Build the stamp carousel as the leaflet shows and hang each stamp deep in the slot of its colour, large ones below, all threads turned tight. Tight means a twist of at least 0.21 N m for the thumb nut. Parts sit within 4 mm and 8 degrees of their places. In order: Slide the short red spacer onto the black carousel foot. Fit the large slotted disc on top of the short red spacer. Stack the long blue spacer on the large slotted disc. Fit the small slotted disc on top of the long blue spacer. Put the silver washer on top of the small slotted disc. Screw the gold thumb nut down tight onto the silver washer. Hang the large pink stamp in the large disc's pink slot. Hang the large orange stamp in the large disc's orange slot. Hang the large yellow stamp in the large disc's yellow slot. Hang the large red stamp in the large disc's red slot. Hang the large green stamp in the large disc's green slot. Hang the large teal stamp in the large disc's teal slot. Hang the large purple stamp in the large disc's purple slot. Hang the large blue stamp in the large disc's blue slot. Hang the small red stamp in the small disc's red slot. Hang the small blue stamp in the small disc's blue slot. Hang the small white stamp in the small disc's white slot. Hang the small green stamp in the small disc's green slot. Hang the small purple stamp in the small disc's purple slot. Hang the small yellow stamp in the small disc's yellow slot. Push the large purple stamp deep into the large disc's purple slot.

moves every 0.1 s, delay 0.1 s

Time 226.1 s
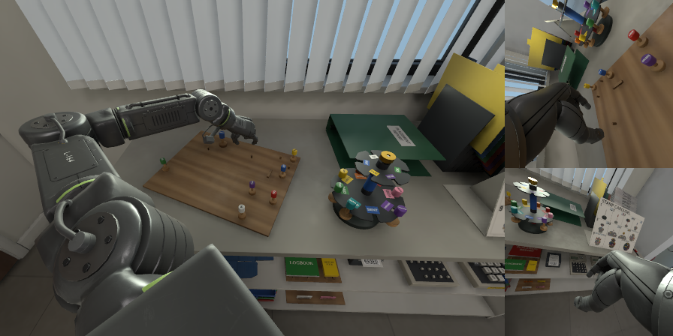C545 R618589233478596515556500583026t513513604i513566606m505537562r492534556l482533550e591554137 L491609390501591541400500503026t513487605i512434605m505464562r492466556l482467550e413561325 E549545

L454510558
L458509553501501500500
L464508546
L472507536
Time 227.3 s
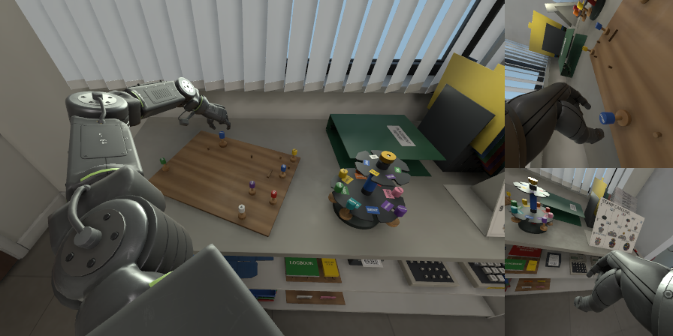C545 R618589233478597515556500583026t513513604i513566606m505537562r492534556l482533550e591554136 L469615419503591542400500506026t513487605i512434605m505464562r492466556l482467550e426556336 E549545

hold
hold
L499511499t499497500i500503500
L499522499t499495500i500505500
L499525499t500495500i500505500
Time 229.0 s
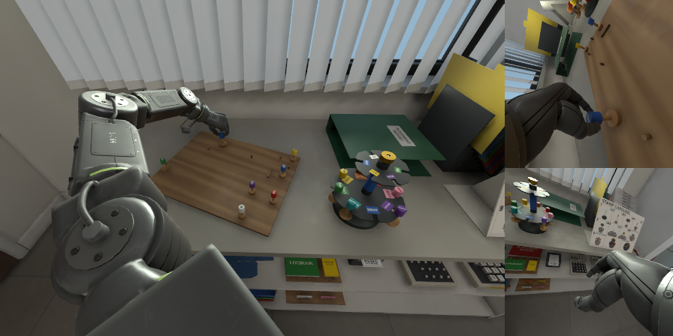C545 R618589233478597515556500583026t513513604i513566606m505537562r492534556l482533550e591554136 L469623419503591542400500506008t513476605i513446605m505464560r492466553l482467549e429557337 E549545

Lr500500498
L500499498
Lm500499498r499499498l500499499
hold
hold
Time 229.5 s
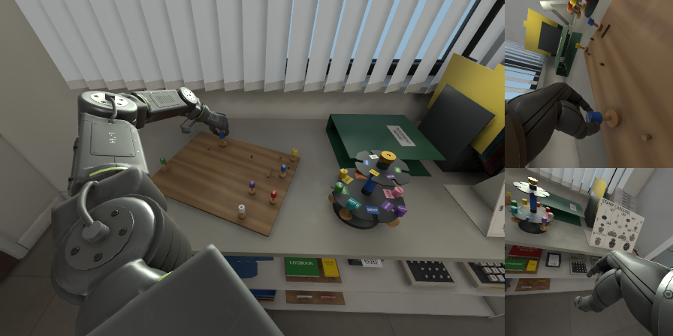C545 R618589233478596515556500583026t513513604i513566606m505537562r492534556l482533550e591554136 L469623419503591542400500506008t513476604i513446606m505463557r492466551l483467546e428557337 E549545

L507488491500501500500
L515478481500502500500
L527476466500503500500
L537479454500503500500
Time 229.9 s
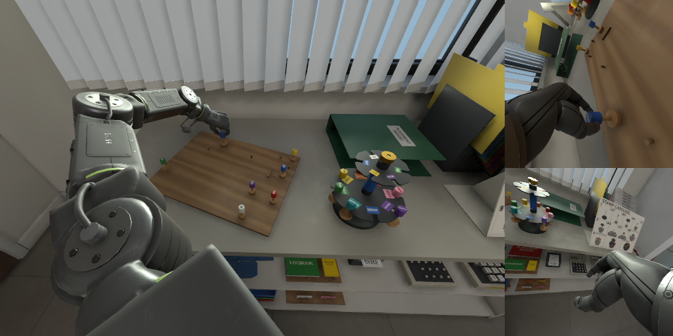C545 R618589233478597515556500583026t513513604i513566606m505537562r492534556l482533550e591554136 L470621417503591542400500507009t513476604i513446606m506462556r491465550l482466546e426557336 E549545

L544485446500504500500
L548488442
L549491441500504499500
L549492440500504499500
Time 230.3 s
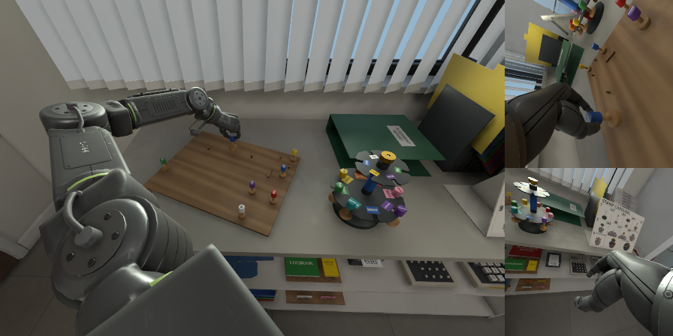C545 R618589233478596515556500583026t513513604i513566606m505537562r492534556l482533550e591554136 L483615403504591542401499510009t513476604i513446606m506462556r491465550l482466546e418558330 E549545

L549492439500504499500
L549493439500504499500
L549493439499504499500
L549494439499504499500
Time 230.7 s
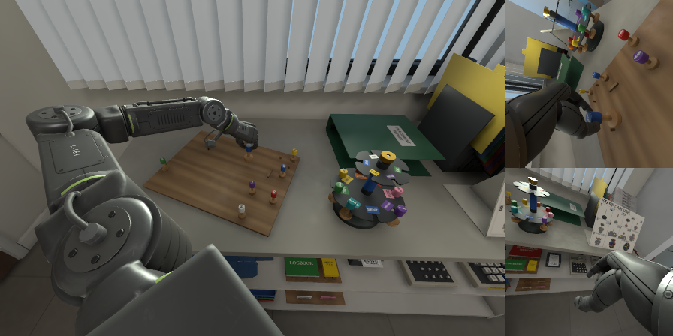C545 R618589233478597515556500583026t513513604i513566606m505537562r492534556l482533550e591554137 L498613385505590542401499514009t513476604i513446606m506462556r491465550l482466546e415558327 E549545

L549494439499504500500
L549494440500504500500
L549493440500504499500
L549493440499504499500
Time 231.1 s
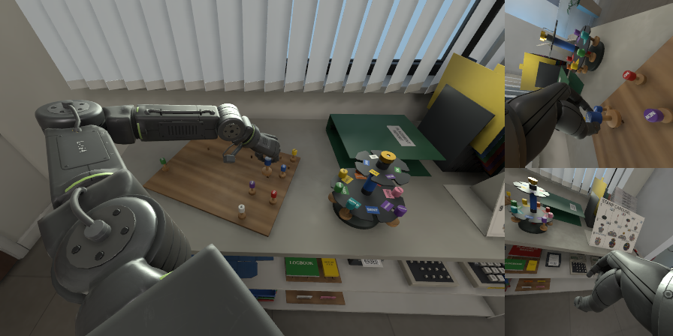C545 R618589233478597515556500583026t513513604i513566606m505537562r492534556l482533550e591554137 L513611367507591542402499518009t513476604i513446606m506462556r491465550l482466546e419557331 E549545

L549493440499504499500
L548494440499504499500e545493528
L548494440500504499500e552493526
L548494440500504499500e561491526
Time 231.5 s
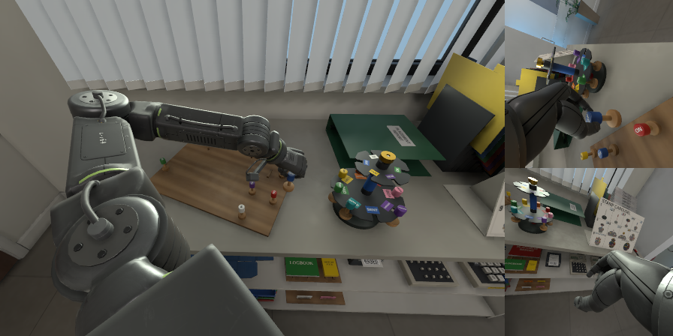C545 R618589233478597515556500583026t513513604i513566606m505537562r492534556l482533550e591554137 L528610349508591541402499522009t513476604i513446606m506462556r491465550l482466546e429556338 E549545

L550494441500504499500
L551495443500504499500
L553497446500504499500
L556499449499504500500
